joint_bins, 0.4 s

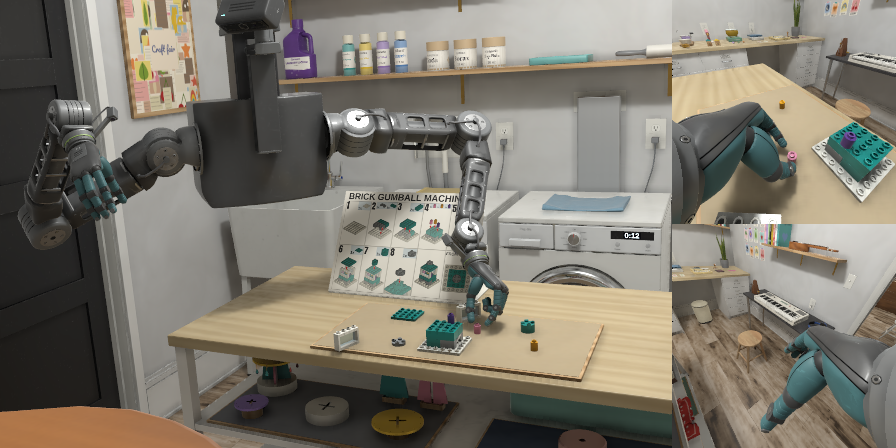R joints -12 60 52 135 83 -94 48, 380 -383 393, 11 41 -91, 97 -26 0, 96, tips 15 -12 123, 21 106 124, 4 106 125, -13 107 122. L joints 46 87 -89 116 -2 -25 135, 456 380 40, 27 -46 -84, -86 -50 0, 15, tips 15 -26 124, 15 -68 125, 6 -44 74, -10 -40 66. Torso joints 438. Base. Camera 1935 -416 645, -93 29 -21, 31 95 -7

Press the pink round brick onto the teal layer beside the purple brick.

128 128 128 128 128 128 128 255 128 128 128 128 128 128 128 128 128 128 128 128 125 121 128 124 122 125 133 41 128 128 128 128 128 128 128 128 128 128 128 128 128 128 128 128
